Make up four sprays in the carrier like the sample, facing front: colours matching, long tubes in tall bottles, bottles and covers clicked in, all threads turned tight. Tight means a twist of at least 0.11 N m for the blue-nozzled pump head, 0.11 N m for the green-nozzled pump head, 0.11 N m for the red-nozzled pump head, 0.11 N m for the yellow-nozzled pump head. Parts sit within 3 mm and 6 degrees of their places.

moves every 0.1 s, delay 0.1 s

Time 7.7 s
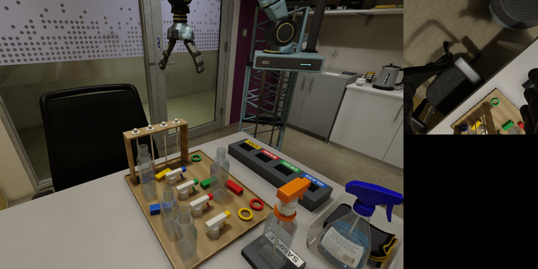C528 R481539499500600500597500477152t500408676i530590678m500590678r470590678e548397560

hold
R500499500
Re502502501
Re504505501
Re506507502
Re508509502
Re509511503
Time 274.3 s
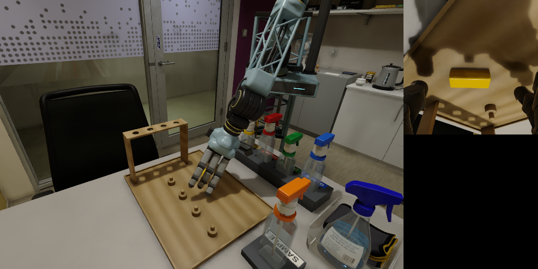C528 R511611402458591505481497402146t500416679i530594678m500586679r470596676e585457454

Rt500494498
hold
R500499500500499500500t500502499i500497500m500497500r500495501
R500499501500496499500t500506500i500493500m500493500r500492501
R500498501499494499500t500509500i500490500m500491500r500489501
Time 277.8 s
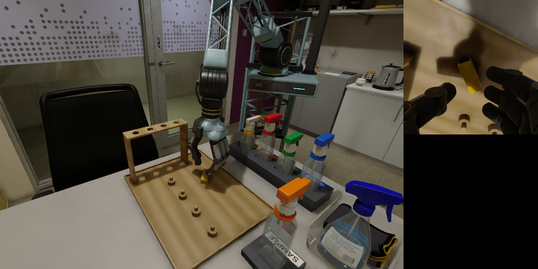C528 R510605403495600491585500448039t500467676i530530678m500530678r470530678e530455489

R500498500503489499500
R499498499502489499500
R500498499502490499500
R499499500503491499500
R500499500503491499500
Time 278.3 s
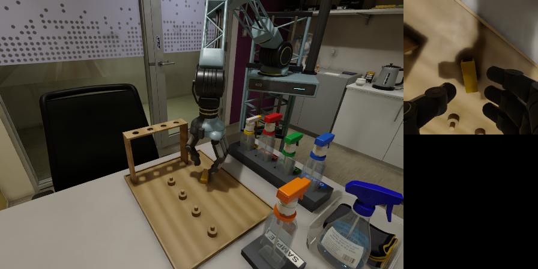C528 R510604403498600496594500466040t500467676i530531678m500530678r470530678e526458490

R500499500502492499500
R500498500502493500500
R500499500502494500500
R501499499501495500500
R499500500501497500500
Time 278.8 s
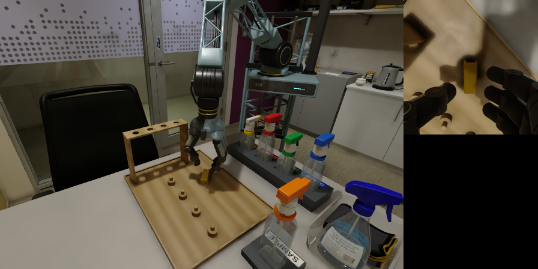C528 R510604402500600500598500479040t500467676i530531678m500530678r470530678e525460490

R500499500
R500500500500499500500
hold
hold
R500516501
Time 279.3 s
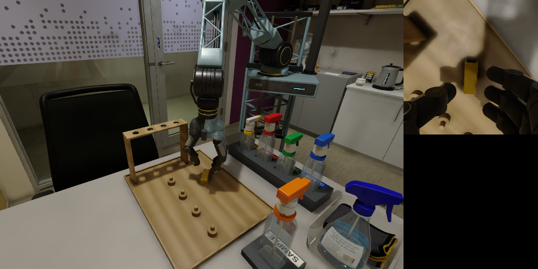C528 R510604403500600500598500481040t500467676i530531678m500530678r470530678e525460490

R500531502
R500533501e491520491
R500522500
R500510501
hold
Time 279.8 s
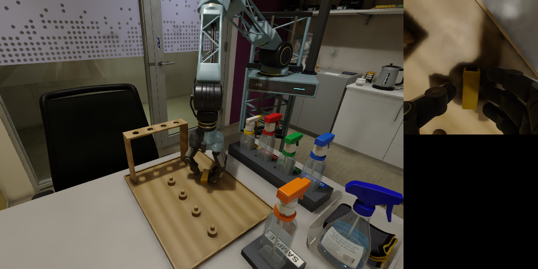C528 R510616403500600500598500481040t500467676i530531678m500530678r470530678e522467486

hold
Rt500502500i500499500m500499500r500499500
Rt500505500i500495500m500495500r500495500
Rt500509500i500492500m500492500r500492500
Rt500511500i500489500m500489500r500489500
Rt500502500i500499500m500499500r500499500
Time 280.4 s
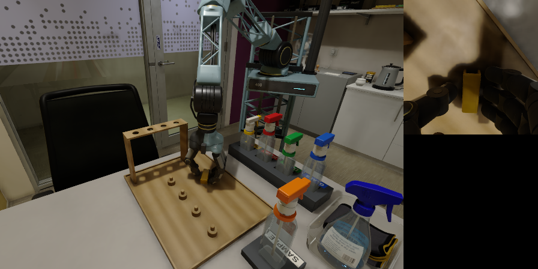C528 R510616403500600500598500481029t500472676i530526678m500525678r470525678e522467486

Rt500507498i500497499m500497499r500497499
Rt500500499i500499500m500499500r500498500
Ri500496500m500501500r500496500
Ri500501500m500501500r500501500
Rt500507498i500499499m500498499r500499499
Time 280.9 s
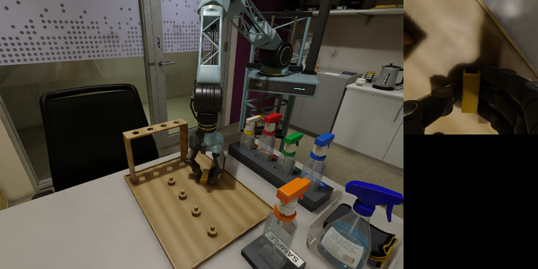C528 R510616403500600500598500481024t500475675i530521678m500522678r470521678e522467486

Rt500514495i500496498m500494498r500496498
Rt500517494i500492497m500491497r500492497
Rt500514495r500491497
Ri500491497
hold
